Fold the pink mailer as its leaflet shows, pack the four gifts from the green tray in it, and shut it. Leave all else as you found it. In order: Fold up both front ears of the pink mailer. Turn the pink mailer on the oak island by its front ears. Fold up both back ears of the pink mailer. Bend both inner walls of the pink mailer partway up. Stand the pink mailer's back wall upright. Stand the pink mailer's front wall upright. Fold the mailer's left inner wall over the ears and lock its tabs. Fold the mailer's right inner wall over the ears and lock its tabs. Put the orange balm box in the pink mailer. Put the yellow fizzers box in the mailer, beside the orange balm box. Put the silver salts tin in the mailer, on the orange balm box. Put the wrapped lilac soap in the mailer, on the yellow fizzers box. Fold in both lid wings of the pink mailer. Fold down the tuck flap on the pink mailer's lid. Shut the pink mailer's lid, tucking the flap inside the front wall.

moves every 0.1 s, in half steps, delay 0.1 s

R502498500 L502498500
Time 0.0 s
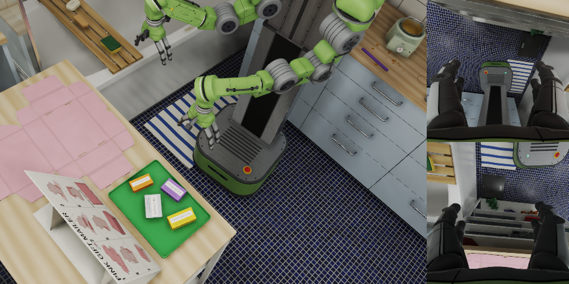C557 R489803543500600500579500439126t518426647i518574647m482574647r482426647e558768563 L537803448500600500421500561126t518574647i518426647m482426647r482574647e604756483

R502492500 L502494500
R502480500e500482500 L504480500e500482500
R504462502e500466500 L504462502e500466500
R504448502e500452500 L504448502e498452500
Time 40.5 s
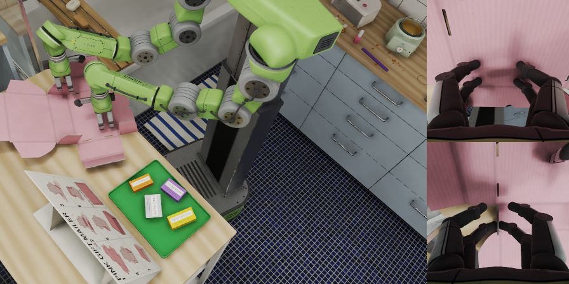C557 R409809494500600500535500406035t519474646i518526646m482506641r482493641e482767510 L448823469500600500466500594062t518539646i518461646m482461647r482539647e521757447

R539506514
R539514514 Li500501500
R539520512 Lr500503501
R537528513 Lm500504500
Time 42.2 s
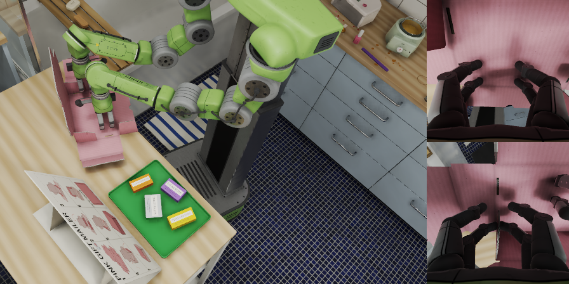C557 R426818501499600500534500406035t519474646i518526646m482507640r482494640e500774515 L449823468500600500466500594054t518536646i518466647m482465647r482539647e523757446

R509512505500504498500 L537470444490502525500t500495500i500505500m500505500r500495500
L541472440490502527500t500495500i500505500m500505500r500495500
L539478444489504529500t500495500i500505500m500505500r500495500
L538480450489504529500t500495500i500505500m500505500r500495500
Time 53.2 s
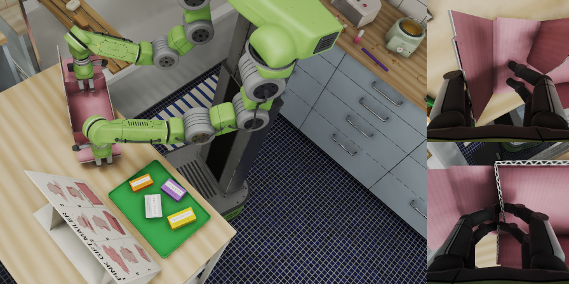C557 R427819502498600500532500405000t518502642i518515643m482507639r482493639e501775515 L452822431493597523471476593034t518525647i518475646m482475647r482525647e532762427

L497500516
L497492512i500505500m500505499
L499480510
L497466510i500508499m500508498
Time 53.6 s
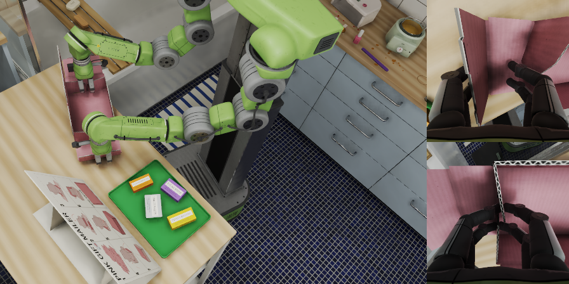C557 R427819502498600500531501405000t518502642i518515643m482506639r482493639e501775515 L451822433493597523471476593039t518525647i518470647m482470647r482525647e532762428

L495456512i500509498m500509498
L494448523i500510498m500510498
L489442535i500511498m500511498
L484444550i500512498m500512498
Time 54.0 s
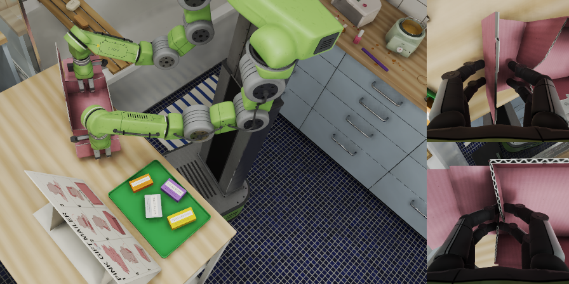C557 R427819502498600500532501405000t518502642i518515643m482506639r482493639e501775515 L451815434493597523471476593038t518525647i518470647m482470647r482525647e531759429

L482454562m500513497
L480470564i500511497m500512497
R502516502i500484493 L485482556m500509498
L499480510501500506500
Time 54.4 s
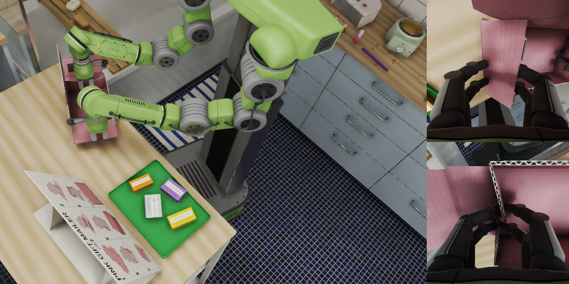C557 R427820502499600500532500405000t518503641i518516643m482506639r482493640e501775515 L448804443493597522471477593033t518525647i518476646m482475646r482525647e528755432

Ri500483493 L516472458499500514500i500505500
R502512502 L523460424498500518500i500499501m500502500
R504508500 L522460416495500516500i500494502m500499501
R502504500 L512476411493500511500i500493501m500496501
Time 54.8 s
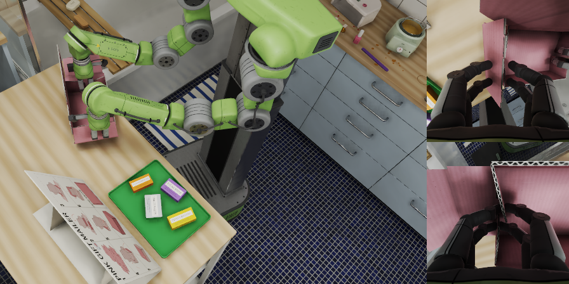C557 R427820502499600500532500405000t518504641i518517643m482506639r482493640e501775515 L449799442487597521473476593026t518525647i518483645m482482645r482525647e533756431

R502502500 L500492410493500507500m500494501
L494500408494500505500m500494501
L494500414494498505500
L499500444
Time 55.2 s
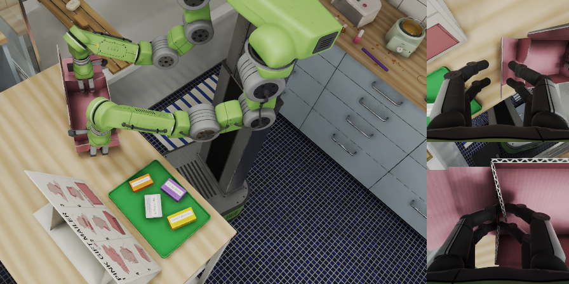C557 R427819502500600500531500405000t518504641i518517643m482506640r482493640e501775515 L450795421479596517475478594033t518525647i518476646m482478646r482525647e535756426

L502500478
L502500498498500500500
hold
L500504500
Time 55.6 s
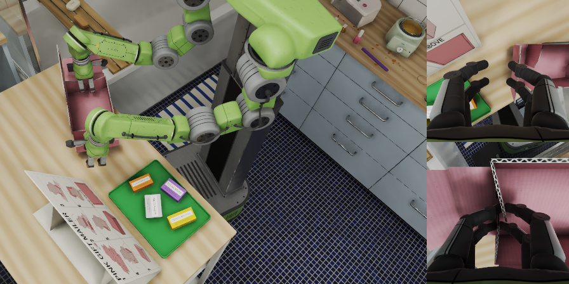C557 R427819502500600500532500405000t518504641i518517643m482506640r482493640e501775515 L449795414478596516474479594033t518525647i518476646m482476646r482525647e535755424

R502502500 L496528496498500502500
L488552495499502506500
R502502500 L483556512497502512500
L483540530493500517500
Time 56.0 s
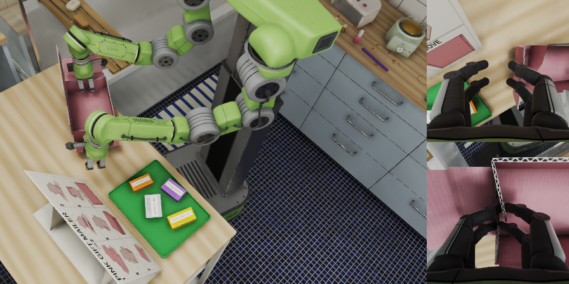C557 R427819502500600500532500405000t518504641i518517643m482506640r482493640e501775515 L448800413477596514475480595033t518525647i518476646m482476646r482525647e535758424

L485516552488498523500
L486492562487498529500
L486478568489498529500
L484476568490498525500
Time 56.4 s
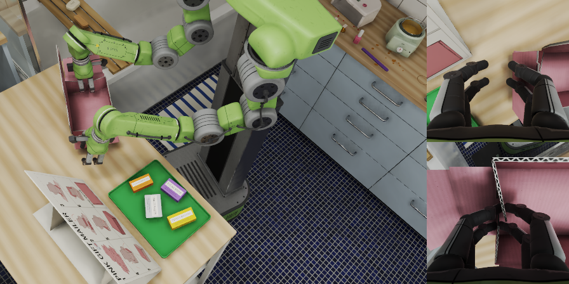C557 R427819502500600500532500405000t518504641i518517643m482506640r482493640e501775515 L444805420465593509477482596033t518525647i518476646m482476646r482525647e541764429

L482484568494500519500r500501500
L482492568497500512500e502500518
R502502500 L484500562499500506500e491498517
L483508556498500504500r500503501e487500515
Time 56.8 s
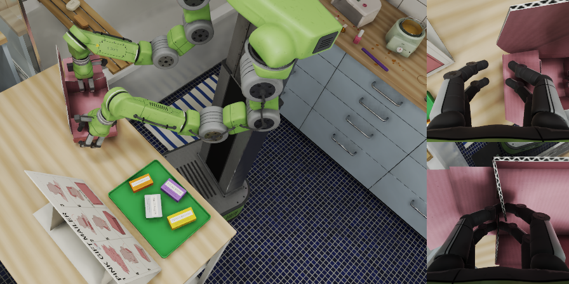C557 R427819502500600500532500405000t518504641i518517643m482506640r482493641e501774515 L439801436450587503479485597033t518525647i518476646m482476646r482523646e545766433

L486516547496498502500e489502515
L486524541494498505500r500505502
L491536529491496507500
L497548514489494507500r500507502
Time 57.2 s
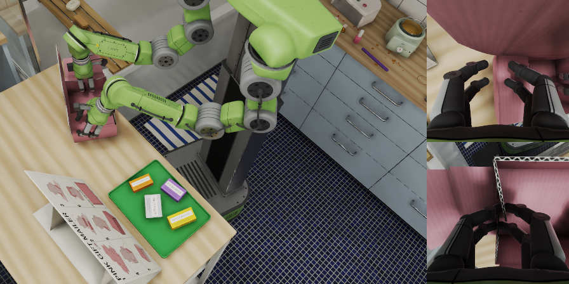C557 R427819502500600500532500405000t518504641i518517643m482506640r482492641e501774515 L436802445448586501478486597033t518525647i518476646m482476646r482521645e543766436

L500544502489494509500
L502534496489496509500r500502501
L502528496489496511500
L502524496491496509500r500499500
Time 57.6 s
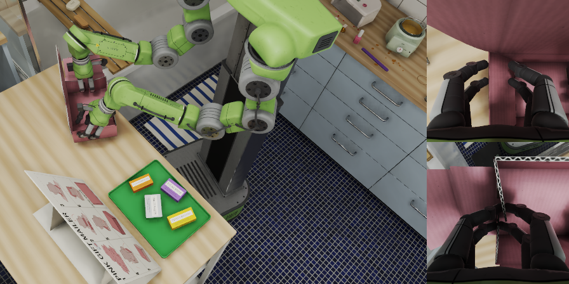C557 R427819502500600500532500405000t518504641i518517643m482506640r482493641e501774515 L435811448443582492475493597034t518525647i518475646m482475646r482529647e545769437

L504516496495498507500r500497500
hold
Lr500496499
Lr500495499
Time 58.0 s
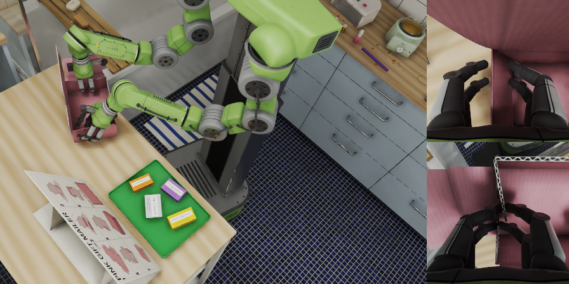C557 R427819502500600500532500405000t518504641i518517643m482506640r482493641e501774515 L435814447440579488474495596033t518525647i518475646m482475646r482529648e547770438

Lt500497500i500502500m500502500r500497499
L500502498498498502500t500495500i500504500m500505500r500498499
L500504496496498504500
L500506496495498507500t500495500i500504500m500505500
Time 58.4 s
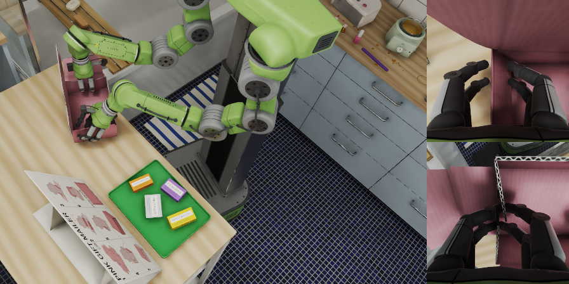C557 R427819502500600500532500405000t518504641i518517643m482506640r482493641e501774515 L435814447440579487474495596031t518524647i518476646m482476646r482528647e547771438

L499508494495498507500t500495500i500504500m500505500r500499500
L499508494497498506500t500495500i500504500m500505500r500500501
L500506496497500508500t500495500i500504500m500505500r500500501
L500506496497500508500t501500500i500504500m500505500
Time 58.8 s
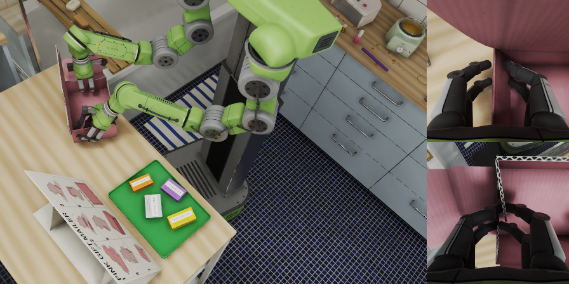C557 R427819502500600500532500405000t518504641i518517643m482506640r482493641e501774515 L434815446436575484472497596019t518517647i518481646m482483646r482528647e549772438

L500508496495498507500t500501500i500504501m500499500r500499500
L500510496495498507500i500504501m500499500
L500510496497498506500i500504500r500498499
L499510494497498506500t500497499i500503499m500504499r500495499
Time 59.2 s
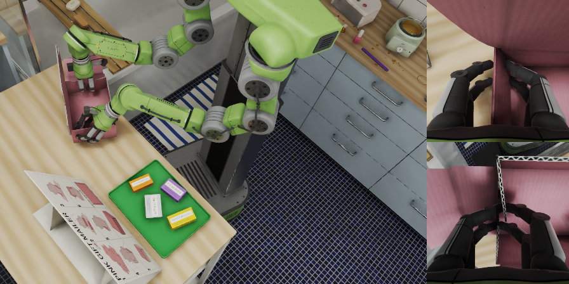C557 R427819502500600500531500405000t518504641i518517643m482506640r482493641e501774515 L433816446433571481472499596017t518518647i518485647m482484647r482530647e550773438

L499512494496498504500t500492497i500509496m500511496r500488497
L502516496496498504500t500488495i500514493m500516493r500482495
L502518496t500487495i500516493m500516493r500482495
L502522496
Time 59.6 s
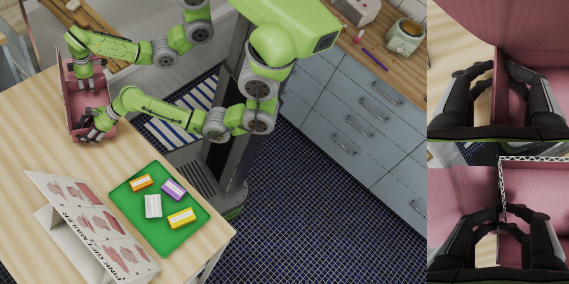C557 R427819502500600500531500405000t518504641i518517643m482506640r482493641e501774515 L433817445430569479471499596014t518517646i518487646m482486646r482527646e551774438

L504528498500500500500m500513495r500488497
L504532500i500513495m500513496r500491498
L504536500r500489497
L504542500
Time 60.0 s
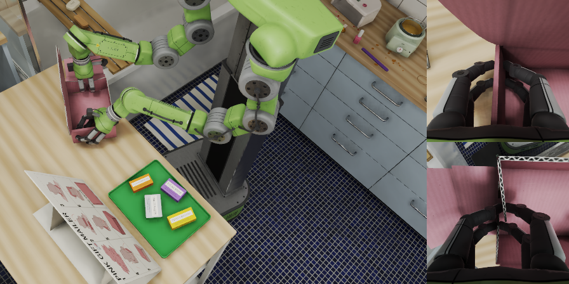C557 R427819502500600500531500405000t518504641i518517643m482506640r482493641e501774515 L433818445428566478471500596009t519514645i518489645m482488644r482520645e551774437

L504548498500500500500
L504552498
L506556497
L506556497
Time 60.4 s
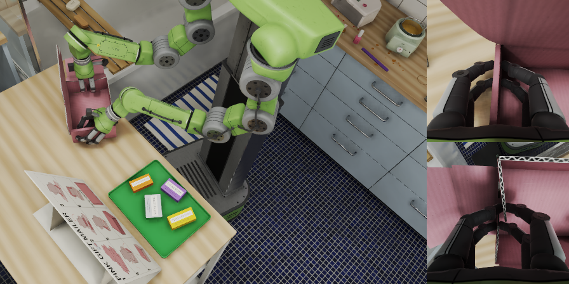C557 R428819502500600500531500405000t518504641i518517643m482506640r482493641e501774515 L433819445430568478470500595005t519510644i518489645m482488645r482512643e550774438

Lt500496498m500514494r500501500
L504548496499502508500i500514494r500501500
hold
hold
